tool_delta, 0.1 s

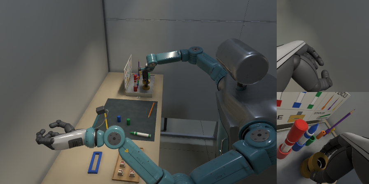R 50 684 1347, 2 100 -2, -21 2 98, 48, tips 15 14 124, 21 77 125, 4 78 125. L -298 419 501, -84 -6 54, 54 -2 84, 7, tips 18 -31 106, 18 -63 108, 6 -44 74. Base. Camera 776, 0 50 87, 100 1 0

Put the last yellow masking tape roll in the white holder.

R500500501500500499485t501517498i500490499m500494499 L500500500500500500501t500500501i500500500m500500500
